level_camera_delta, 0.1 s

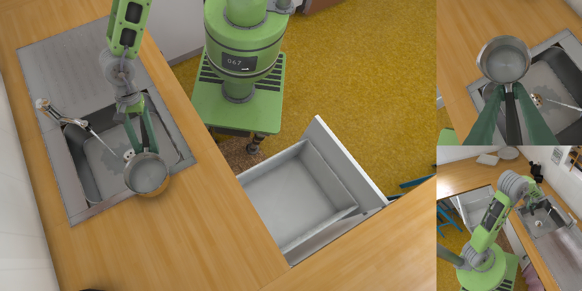R -247 819 340, 3 94 -33, -99 0 -10, 20. Camera 1788, -1 92 40, 100 1 0

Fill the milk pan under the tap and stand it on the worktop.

R539496463497488500481
